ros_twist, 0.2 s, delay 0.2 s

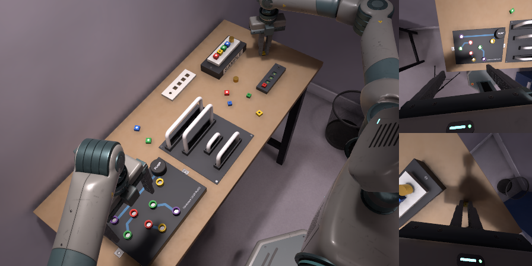R 561 -628 18, 0 0 -100, -79 -62 0, 14. L 511 237 265, 0 0 -100, 0 -100 0, 128. Base. Camera 179 386 1065, 32 -44 -84, -85 -52 -6

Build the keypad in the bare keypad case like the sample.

right_twist: {linear: {x: -0.077, y: 0.124, z: 0.100}, angular: {x: -0.02, y: 0.00, z: -0.71}}
right_gripper: {position: 0.000}
left_twist: {linear: {x: 0.000, y: 0.000, z: 0.000}, angular: {x: 0.00, y: 0.00, z: 0.00}}
left_gripper: {position: 0.128}
cmd_vel: {linear: {x: 0.000, y: 0.000}, angular: {z: 0.00}}
